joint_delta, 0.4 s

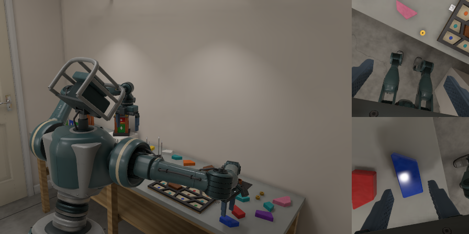R joints 67 90 -81 99 -92 76 116, 358 -514 54, -1 0 -100, -96 29 1, 54. L joints 123 26 -94 95 -60 97 -110, 410 76 335, 0 0 -100, 0 -100 0, 110. Torso joints 374. Base. Camera -685 -741 764, 87 42 -26, 45 -89 4

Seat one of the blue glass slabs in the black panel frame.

R493501496492500490491500
